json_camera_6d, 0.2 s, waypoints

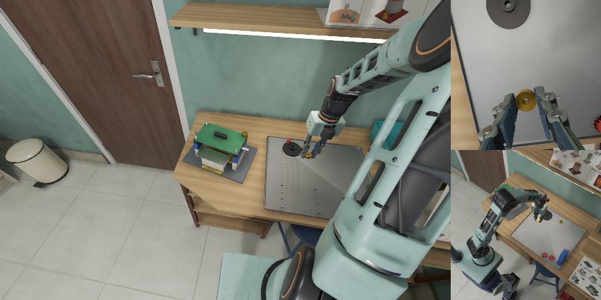R 325 11 734, 0 64 77, 100 3 -3, 27. Base. Camera 738, 0 -64 -77
{"arm": {"position": [0.325, 0.011, 0.734], "rotation": [0.038, -0.770, 0.637, 0.999, 0.027, -0.027], "gripper": 0.027}, "base": [0.000, 0.000, 0.000]}

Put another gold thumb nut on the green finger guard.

{"arm": {"position": [0.268, -0.006, 0.733], "rotation": [-0.201, -0.749, 0.631, 0.979, -0.154, 0.130], "gripper": 0.016}, "base": [0.000, 0.000, 0.000]}
